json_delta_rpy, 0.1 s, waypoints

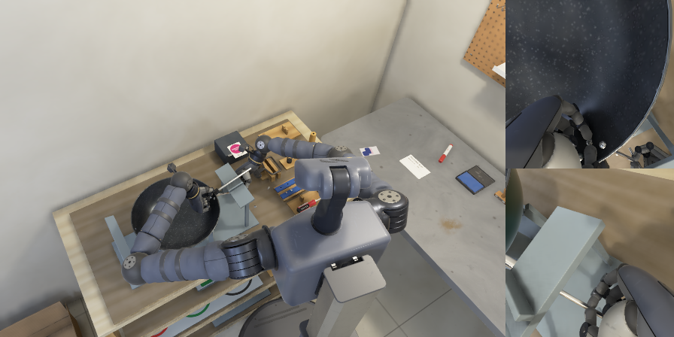R 506 87 92, -77 30 -56, 62 53 -57, 0, tips 18 42 105, 19 56 107, 7 45 63, -11 43 56, -22 42 51. L 472 210 169, 23 -82 -52, 18 -49 85, 3, tips 17 -33 105, 19 -57 107, 7 -45 64, -10 -42 58, -22 -41 52. Base. Camera -417 386 1478, 58 -22 -78, -33 -94 2

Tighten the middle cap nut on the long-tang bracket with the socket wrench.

{"right": {"position": {"x": 0.7, "y": 1.4, "z": -1.6}, "rotation": {"roll": 1.1, "pitch": -2.8, "yaw": -1.7}, "thumb": {"thumb_x": 4.5, "thumb_y": 22.1, "thumb_z": -15.0}, "index": {"index_x": 9.0, "index_y": -30.0, "index_z": -31.0}, "ring": {"ring_x": 0.7, "ring_y": -0.7, "ring_z": -0.5}, "little": {"little_x": 0.8, "little_y": -1.0, "little_z": 0.1}}, "left": {"position": {"x": -1.7, "y": 0.8, "z": -2.1}, "rotation": {"roll": -0.3, "pitch": 2.9, "yaw": 1.5}, "grip": 0.07, "thumb": {"thumb_x": 0.1, "thumb_y": 1.6, "thumb_z": 1.1}, "index": {"index_x": -1.4, "index_y": -4.8, "index_z": 1.2}, "middle": {"middle_x": 0.0, "middle_y": -0.1, "middle_z": 0.4}, "ring": {"ring_x": -0.1, "ring_y": -0.1, "ring_z": 0.0}, "little": {"little_x": 1.1, "little_y": 1.3, "little_z": 0.3}}, "base": {"forward": 0.0, "left": -0.1, "turn_left": 0.0}}
